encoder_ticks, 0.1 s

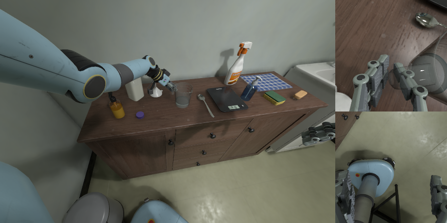R joints 29 0 82 0 -113 0, 509 -241 975, -4 0 -100, 0 -100 0, 104. L joints 31 18 43 53 -51 -52, 633 344 864, 55 -35 -76, -41 -90 12, 8. Torso joints 603. Camera 137 46 1283, 56 40 -73, 57 -82 0
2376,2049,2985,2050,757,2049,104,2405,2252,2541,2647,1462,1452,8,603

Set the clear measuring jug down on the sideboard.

2376,2049,2986,2051,756,2049,104,2419,2248,2492,2664,1481,1420,0,603
